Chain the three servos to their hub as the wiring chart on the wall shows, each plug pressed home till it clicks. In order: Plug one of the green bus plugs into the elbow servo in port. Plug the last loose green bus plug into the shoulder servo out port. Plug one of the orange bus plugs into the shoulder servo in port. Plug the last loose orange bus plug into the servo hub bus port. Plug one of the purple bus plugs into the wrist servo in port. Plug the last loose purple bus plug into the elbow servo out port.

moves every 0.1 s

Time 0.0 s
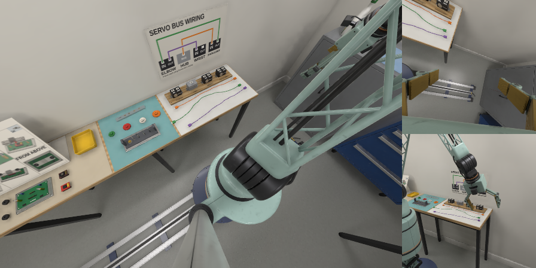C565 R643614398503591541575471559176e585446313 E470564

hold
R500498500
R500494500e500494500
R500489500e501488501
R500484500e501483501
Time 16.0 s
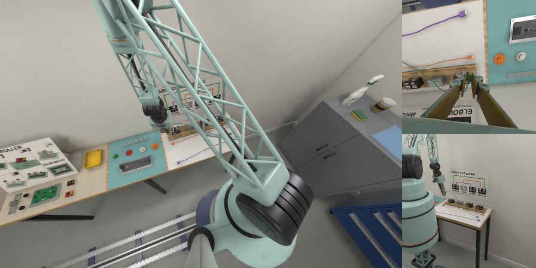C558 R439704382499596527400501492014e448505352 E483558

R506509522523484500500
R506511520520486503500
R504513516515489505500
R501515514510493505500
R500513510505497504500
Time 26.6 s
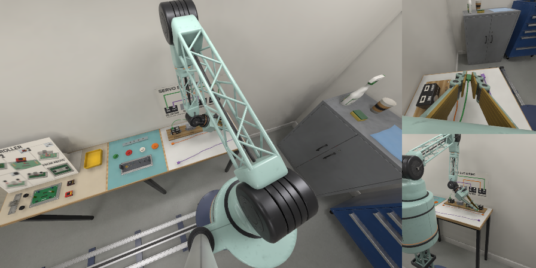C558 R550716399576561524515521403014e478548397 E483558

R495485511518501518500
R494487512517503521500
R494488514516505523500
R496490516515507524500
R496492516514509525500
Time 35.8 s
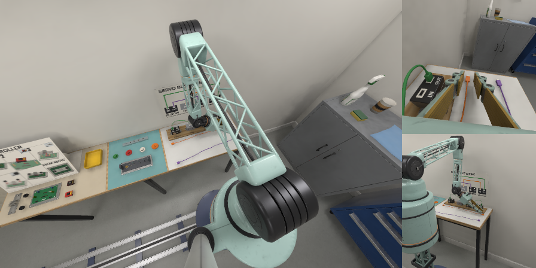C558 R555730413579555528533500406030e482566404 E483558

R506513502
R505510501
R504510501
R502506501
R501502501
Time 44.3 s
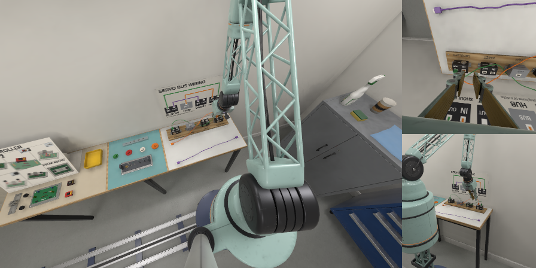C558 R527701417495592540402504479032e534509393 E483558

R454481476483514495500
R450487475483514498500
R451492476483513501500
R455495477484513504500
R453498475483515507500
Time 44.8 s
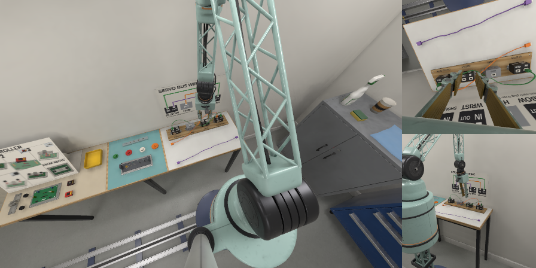C558 R502696404501599513400500504044e507496379 E483558

R449501470480517509500
R448504470479517511500
R449504474479518513500
R455508472478519515500
R460511472478519516500
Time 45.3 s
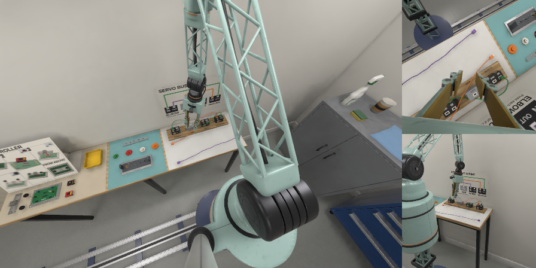C558 R477700387483597481409491540044e499501381 E483558

R464514474478519516500
R467516478479520517500
R469518485480521517500
R469520492480522517500
R470522496481522517500
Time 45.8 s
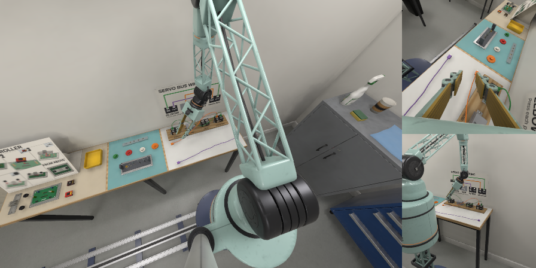C558 R460709378451578462432493573044e504523396 E483558

R474524499483522517500
R477527500485521516500
R479530500487518514500
R482529501491513510500
R488525503496508507500
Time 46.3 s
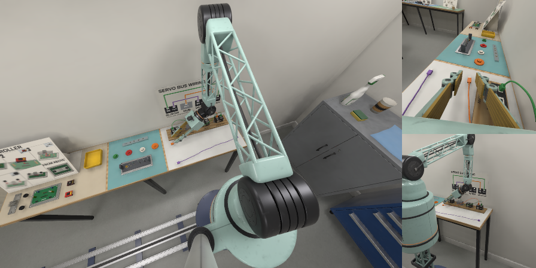C558 R449723378426557463456501590044e510555410 E483558

R494516502499504504500
R498507501
hold
hold
R500501501
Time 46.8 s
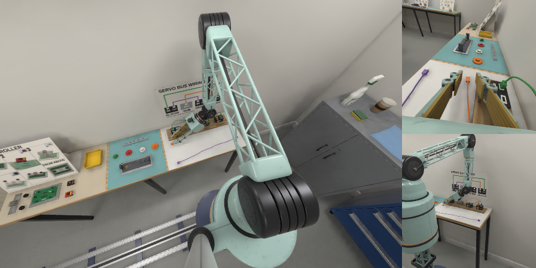C558 R448726378424555465458500591044e511562412 E483558

hold
R499502499500500500486
R496508498
R493514496
R493515496500501500500
R494513497
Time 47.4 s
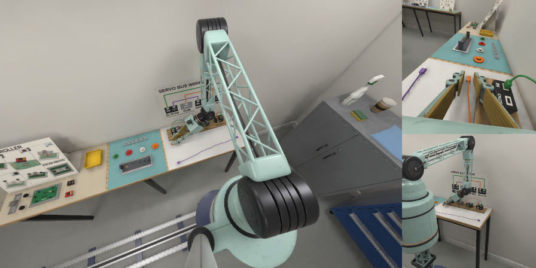C558 R445731377424555465458500591030e508567412 E483558

R495511498
R495509498
R498505498
hold
R500500500
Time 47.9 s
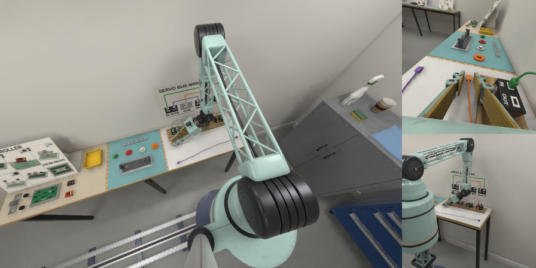C558 R444735376424555465459500591030e506571413 E483558

R500500500500500500470
R500500500
hold
hold
hold
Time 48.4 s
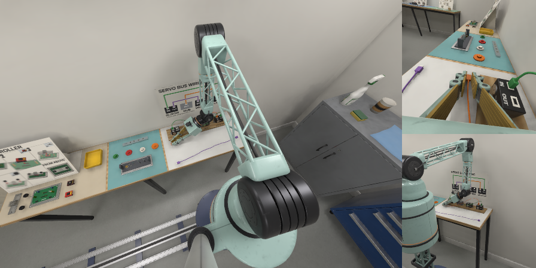C558 R444735376424555465459500591015e506571413 E483558

hold
R500496501
R503485502
R505476502
R505474502
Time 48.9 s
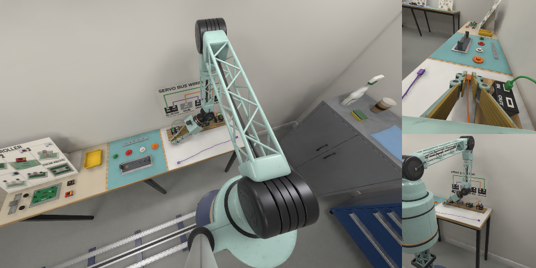C558 R445729377424555466459500591014e508565412 E483558

R504479502
R502489502
hold
hold
hold
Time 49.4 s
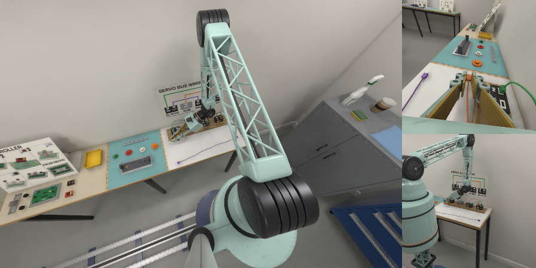C558 R446724377424555465459500591014e509559411 E483558

hold
R505492497502498498500
R509484494504494495500
R510481494508489491500
R509484495511484488500
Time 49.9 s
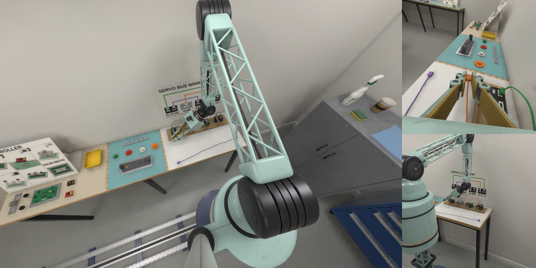C558 R449718376429561464452496588014e508549408 E483558

R508485495513481486500
R509485495514479485500
R509486496516479484500
R509487498517479484500
R508487505518479485500
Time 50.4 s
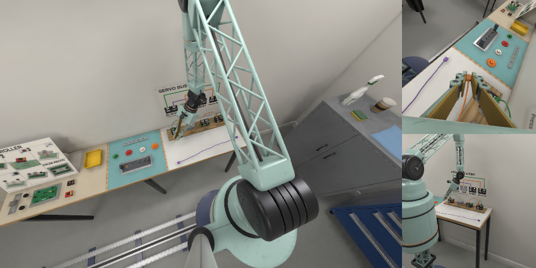C558 R454711374459584464424490564014e493522392 E483558

R506488514519480486500
R505491520519481487500
R505492524521481488500
R507493526522481488500
R508494526523482488500
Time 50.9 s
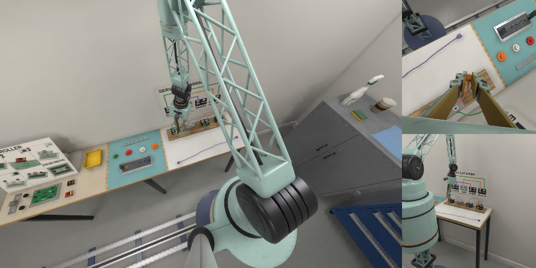C558 R458706384486598487405491530014e479507376 E483558

R511496524523482489500
R514498523523481490500
R518501521523481492500
R520504518522481494500
R521506519522482496500
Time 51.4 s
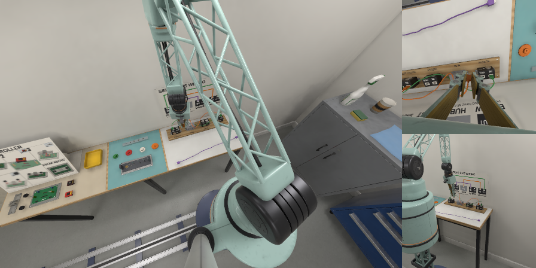C558 R466705397498597522400500494014e472505370 E483558

R523508520521483499500
R521510520519485503500
R518512517517487507500
R511514513512491508500
R506514511508495508500
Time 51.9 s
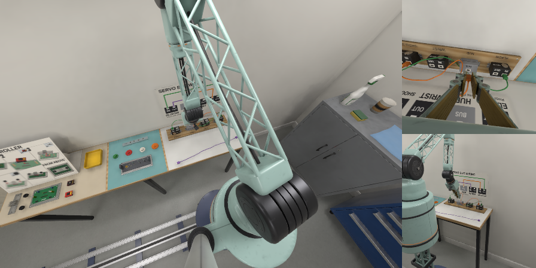C558 R476710406484586548405500469014e479521385 E483558

R502510507504498505500
R501504504
R500501501
hold
hold
